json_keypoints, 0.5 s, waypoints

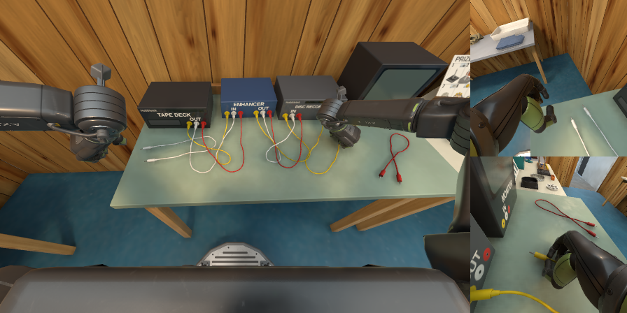R 551 -427 825, 37 -15 -91, -39 -92 0, 0, tips 18 37 105, 19 54 107, 6 43 69, -10 40 61, -21 40 55. L 385 338 979, 39 7 -92, 19 -98 0, 7, tips 17 -31 106, 18 -63 108, 6 -44 74, -10 -40 66, -22 -39 60. Base. Head 0 54. Camera 96 0 1327, 59 0 -81, 0 -100 0
{"right": {"points": [505.9, -408.4, 935.1, 554.8, -417.8, 825.4, 547.0, -436.2, 825.3], "thumb": [17.7, 36.6, 105.4], "index": [19.0, 53.5, 106.9], "middle": [6.3, 43.4, 68.9], "ring": [-9.6, 40.5, 60.6], "little": [-20.6, 39.6, 54.7]}, "left": {"points": [337.9, 329.8, 1089.3, 387.8, 325.2, 979.4, 382.8, 351.7, 979.3], "thumb": [17.4, -31.1, 106.5], "index": [17.7, -62.5, 108.3], "middle": [6.3, -43.6, 74.0], "ring": [-9.6, -39.9, 66.3], "little": [-21.7, -39.4, 59.7]}, "base": [0.0, 0.0, 0.000], "head": [0.001, 0.941]}

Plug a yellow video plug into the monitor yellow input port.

{"right": {"points": [513.6, -457.1, 974.3, 569.5, -449.8, 867.9, 564.5, -469.1, 865.8], "thumb": [17.8, 38.3, 105.2], "index": [19.0, 51.4, 106.8], "middle": [6.3, 44.4, 67.1], "ring": [-10.5, 41.7, 59.3], "little": [-20.1, 39.8, 54.1]}, "left": {"points": [337.6, 330.3, 1089.2, 387.4, 325.8, 979.3, 382.4, 352.2, 979.2], "thumb": [17.3, -31.6, 106.5], "index": [17.9, -62.8, 107.5], "middle": [6.3, -43.9, 73.8], "ring": [-9.6, -39.8, 66.3], "little": [-21.5, -39.4, 59.8]}, "base": [0.1, 0.0, 0.000], "head": [-0.001, 0.941]}
